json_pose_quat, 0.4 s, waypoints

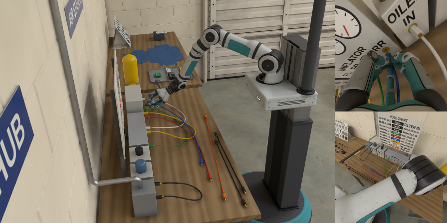R 726 -331 64, 85 1 -53, -53 8 -85, 6, tips 0 -11 140, 10 -5 143, 9 6 142, -9 7 142, -11 -5 143. Base. Camera 804 1659 1118, -9 -87 -49, -99 13 -5
{"arm": {"position": [0.726, -0.331, 0.064], "rotation": [0.359, -0.595, 0.639, -0.328], "gripper": 0.006, "thumb": [0.000, -0.011, 0.140], "index": [0.010, -0.005, 0.143], "middle": [0.009, 0.006, 0.142], "ring": [-0.009, 0.007, 0.142], "little": [-0.011, -0.005, 0.143]}, "base": [0.000, 0.000, 0.000]}

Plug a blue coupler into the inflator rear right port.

{"arm": {"position": [0.731, -0.328, 0.062], "rotation": [0.359, -0.596, 0.639, -0.329], "gripper": 0.015, "thumb": [0.000, 0.005, 0.128], "index": [-0.020, 0.007, 0.115], "middle": [-0.012, -0.018, 0.114], "ring": [0.012, -0.016, 0.115], "little": [0.021, 0.007, 0.114]}}
